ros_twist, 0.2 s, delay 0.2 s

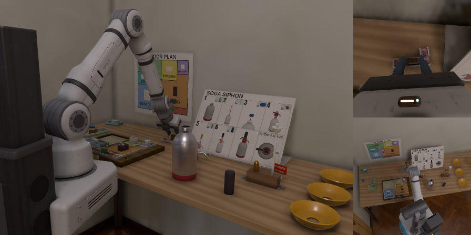R 663 -156 52, 63 -9 -77, -15 -99 0, 37. Base. Camera -632 -532 422, 94 26 -21, 27 -96 2

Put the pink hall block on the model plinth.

twist: {linear: {x: 0.006, y: 0.002, z: -0.010}, angular: {x: 0.00, y: 0.00, z: 0.00}}
gripper: {position: 0.037}
cmd_vel: {linear: {x: 0.000, y: 0.000}, angular: {z: 0.00}}
